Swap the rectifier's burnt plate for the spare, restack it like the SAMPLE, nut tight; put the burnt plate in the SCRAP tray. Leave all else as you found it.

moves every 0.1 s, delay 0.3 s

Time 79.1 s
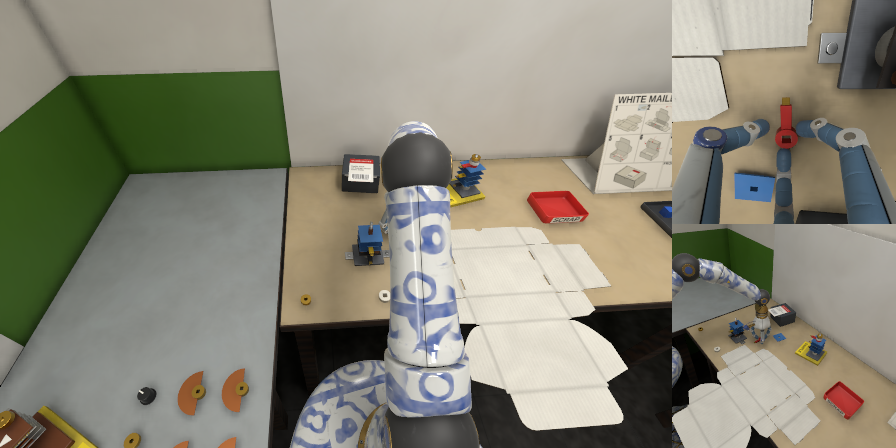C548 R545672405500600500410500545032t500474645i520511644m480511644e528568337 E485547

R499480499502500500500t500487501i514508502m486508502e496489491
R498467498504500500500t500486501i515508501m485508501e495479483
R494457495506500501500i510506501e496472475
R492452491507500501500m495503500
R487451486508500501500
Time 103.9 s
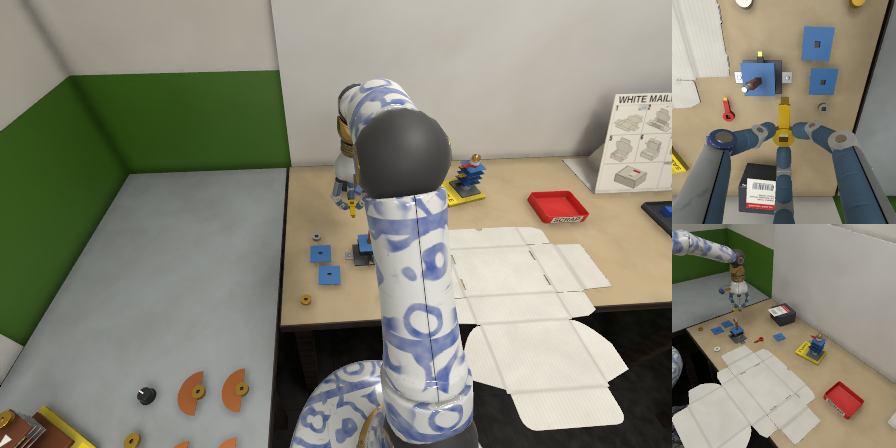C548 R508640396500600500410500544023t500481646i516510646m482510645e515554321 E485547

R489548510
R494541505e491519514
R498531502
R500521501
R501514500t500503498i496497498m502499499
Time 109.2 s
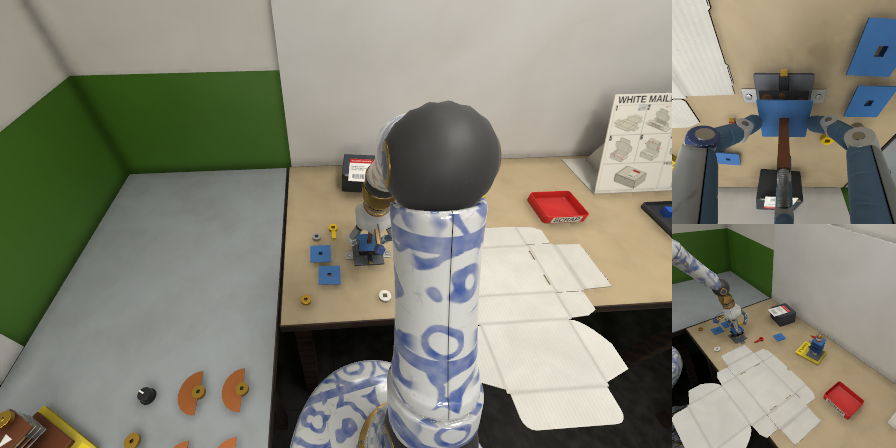C548 R522657385498596529410486542053t500464646i529519646m473516646e522543306 E485547

R500478499
R500470499
R500466500
R500464500
R500464500
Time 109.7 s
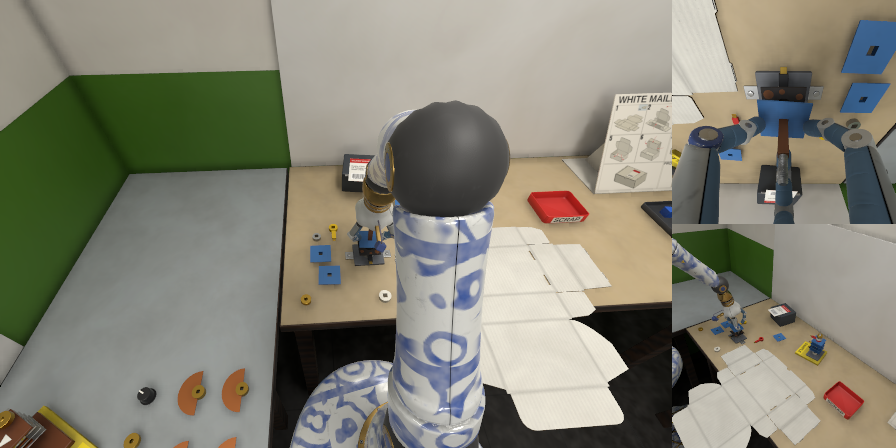C548 R522650384498596529410486542042t500468646i525519646m480511644e523540300 E485547

R499465498
R493475487
R485487475
R479502464
R476515459
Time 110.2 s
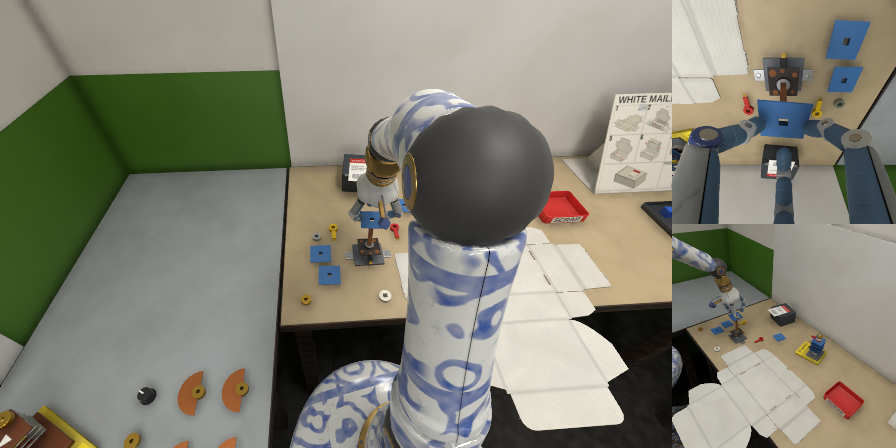C548 R522632383498596529410486542042t500468646i525519646m480511644e525536290 E485547

R476525459
R477530462
R480535466
R483540469
R486544475
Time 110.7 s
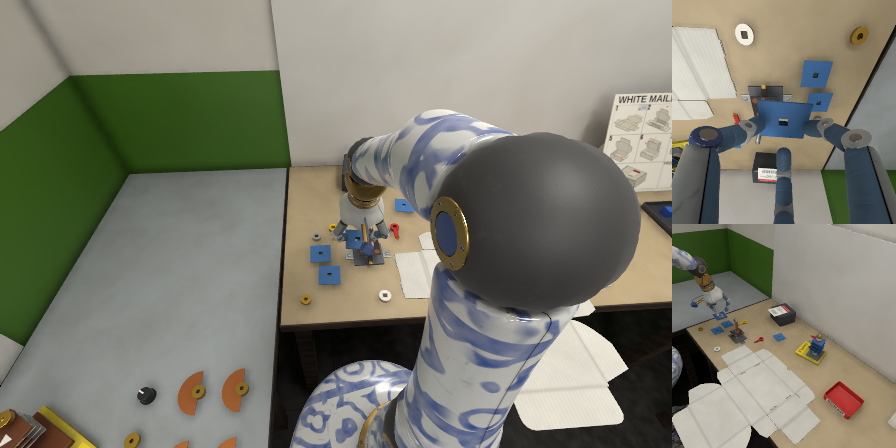C548 R510638364498596530410485542042t500468646i525519646m480511644e527534278 E485547

R490546482
R494541490
R497532495
R499522498
R500514499t500506499i495493498
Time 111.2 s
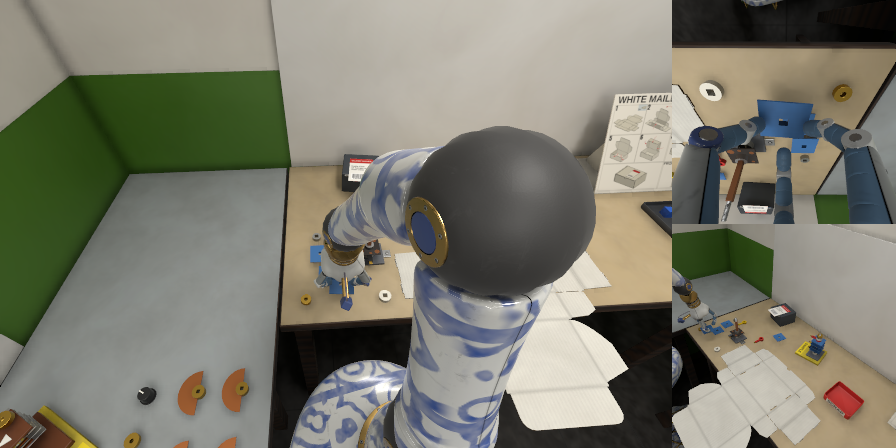C548 R503660351498596529410486542042t500468646i525519646m480511644e520536287 E485547

R500507500t500503499i498495499m496502501
R500502500t500496500i505499500m490506502
Rt500492501i510502501m486509503
Rt500491501i511502501m488507502
Rt500491501i511502501
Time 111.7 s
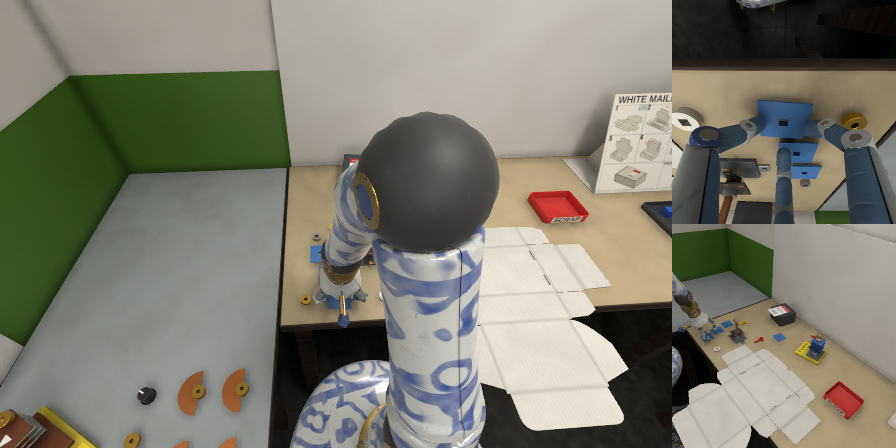C548 R502669350498596529410486542043t500468646i525519646m478512644e516538293 E485547

Rt500494500
Rt500499500i501500500
Rt500501500
Rt500502500
Ri499500500
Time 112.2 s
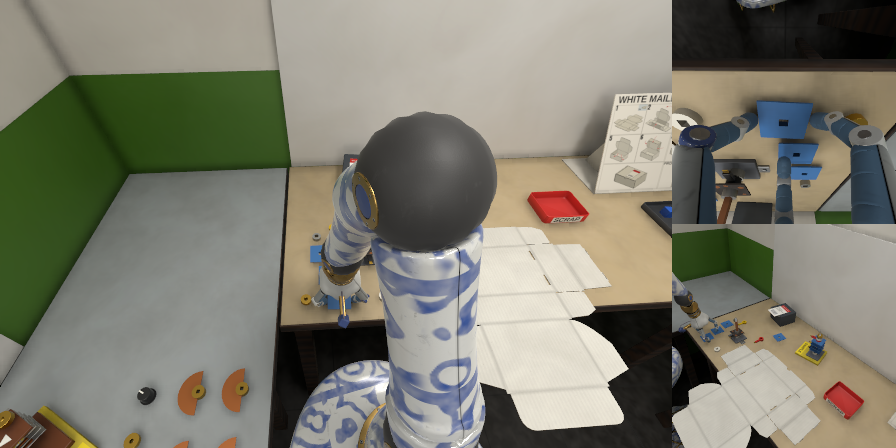C548 R502669350498596529410486542067t500459647i536521647m465520647e516538293 E485547

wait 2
R500493500t500506500i495497500m505497500
R500486500t500511500i490494500m510494500
R502475502498500500500t500512500i489494500m511494500
R504466506495500499500t500502499i498499499m502499499
R507458511493500500500t500506499i493496498m507496498
R509455516493500500500t500504500i496498500m503498500
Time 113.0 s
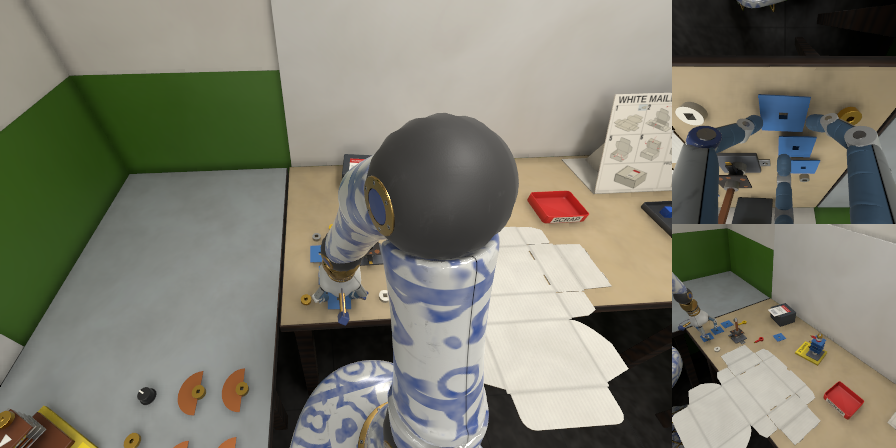C548 R503663351498596528410486542048t500469647i528516647m473516647e520537288 E485547

R514457523492500500500t500503500i497498500m503498500
R517461529492500499500i500500501m500500501
R521466534492500499500t500501500i498499500m502499500
R523471537492500499500t500505499i494497498m506496498
R525476540492500499500t500501500i498499500m502499500e494509534
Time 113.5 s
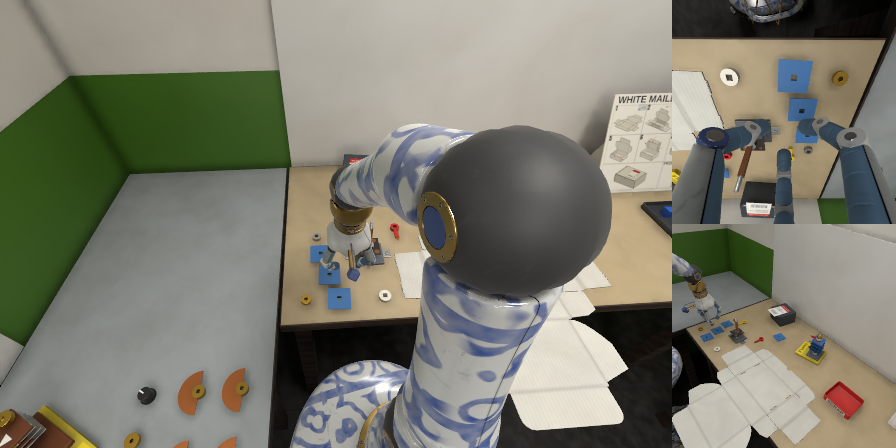C548 R508641360499599515410492543038t500473646i524514646m477513646e525535283 E485547

R525484541493500499500i501501501m498501501
R521500534494500499500t500498501
R516517524496501499500
R508530512i501500500m499501500
R503536504
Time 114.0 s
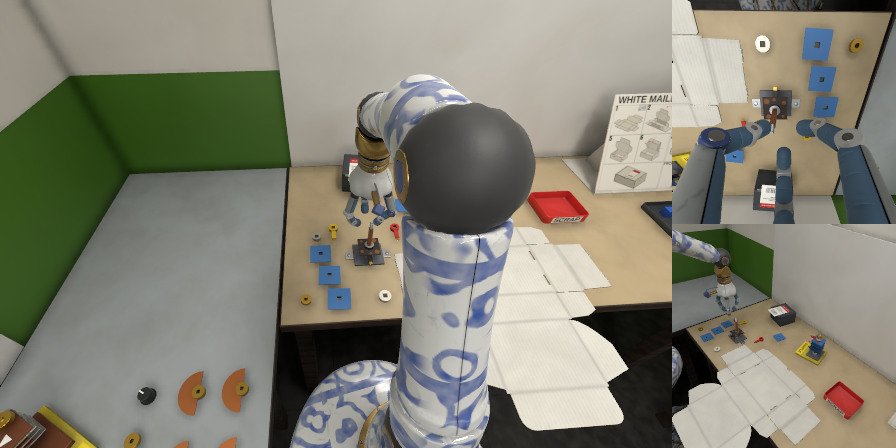C548 R520631378500600502410499544035t500474646i522513647m478513647e523540301 E485547

R501538500
R500539500
R500537500
R500534500
R500526499
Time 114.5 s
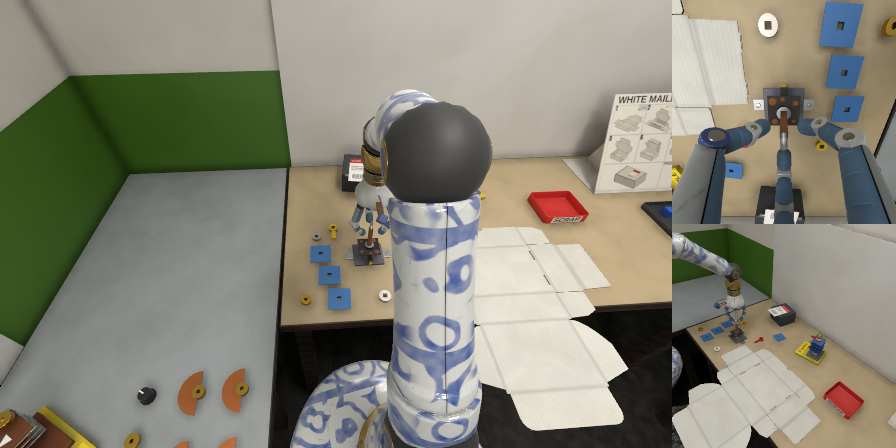C548 R523650382500600500410500544037t500474647i523513647m477513647e522546311 E485547

R500518500
R500509500
hold
hold
Rt500501500i499500500m501499500
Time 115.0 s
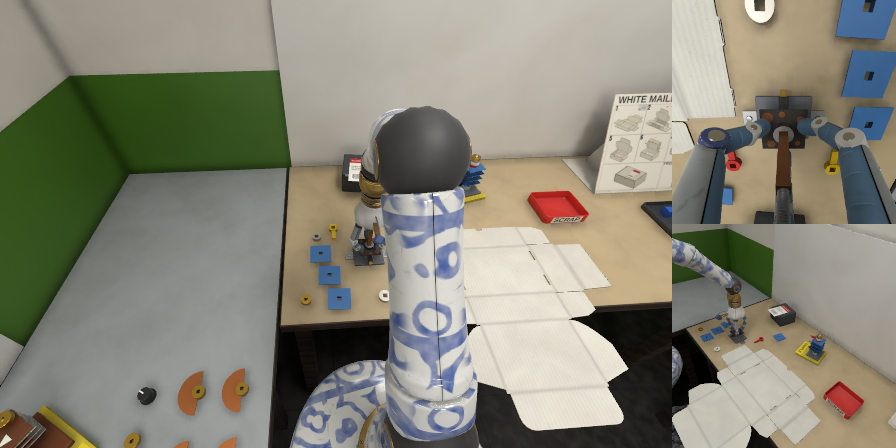C548 R523662382500600500410500544036t500474647i523513646m477513647e522549317 E485547

Rt500505500i496498500m504497500
hold
Rt500505500i496498500m504498500
Rt500505500i496498500m504498500
Rt500505500i496498500m504498500
Rt500505500i496498500m504498500
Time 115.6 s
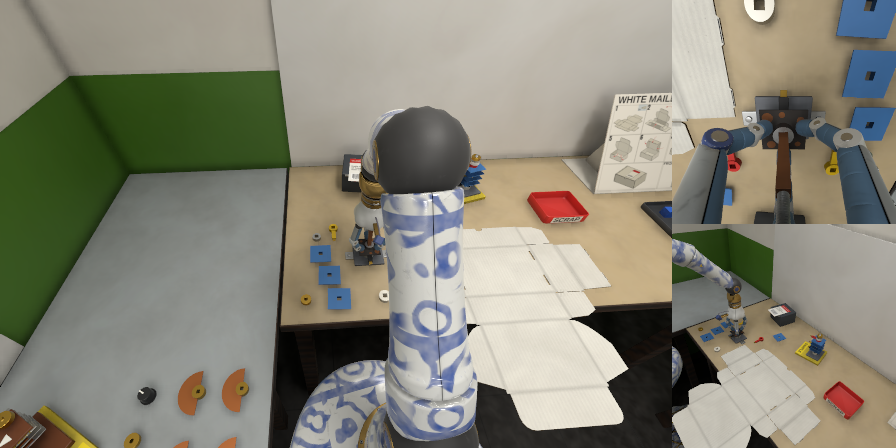C548 R523662382500600501410500544029t500478647i520511646m481511646e522549317 E485547

Rt500499500i501500500m504498500
Rt500501500i499499500m501500500
Rt500505498i495497498m504497498
Rt500508497i492495496m506496496
R500497500t500507497
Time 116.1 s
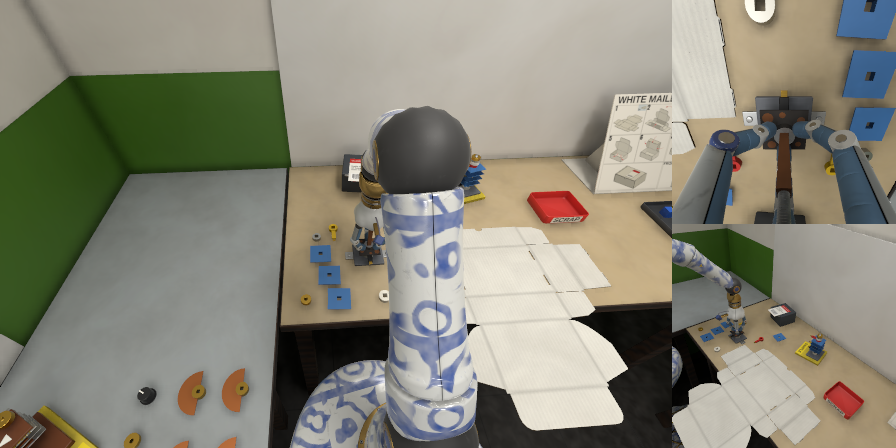C548 R523662382500600500410500544022t500481647i517510647m485509647e522549317 E485547

R500491500i493496497m506497497
R500480500
R500471500
R500467500
R499465500
R500464500
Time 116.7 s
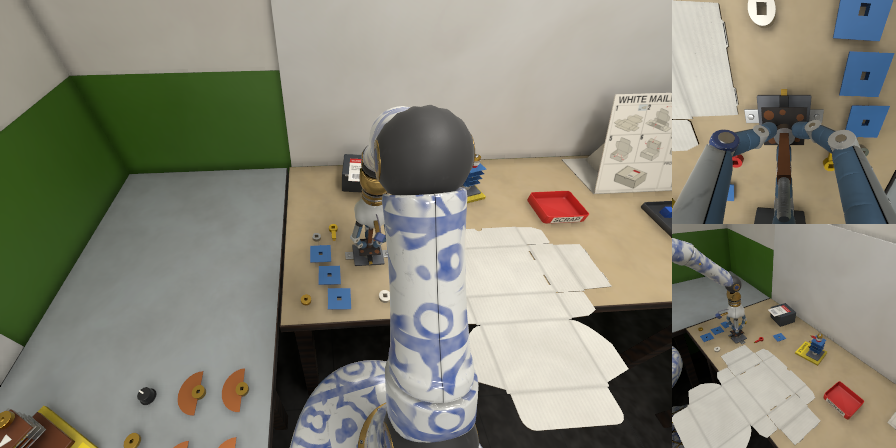C548 R523656382500600500410500544020t500482647i516510646m485508646e522547313 E485547

R500464500
R500464501
R501465502
R506478514
R514494532
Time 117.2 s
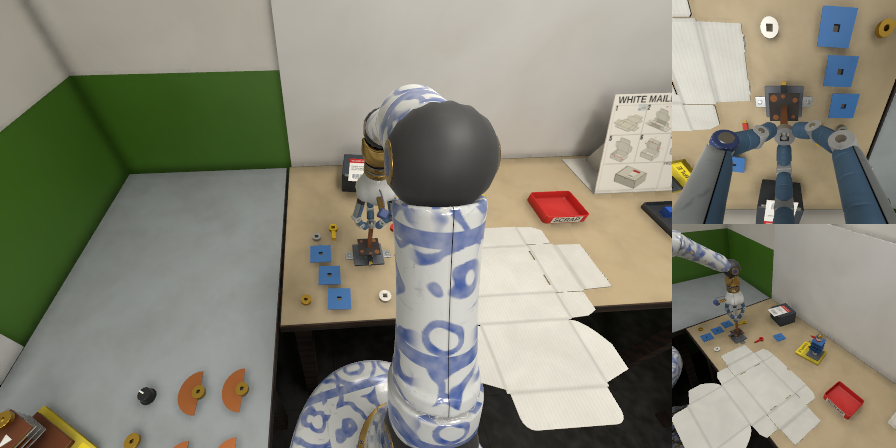C548 R523638382500600501410500544020t500482647i516510646m485509646e524542305 E485547

R518510543
R520521544
R519528541
R517533539
R515538535
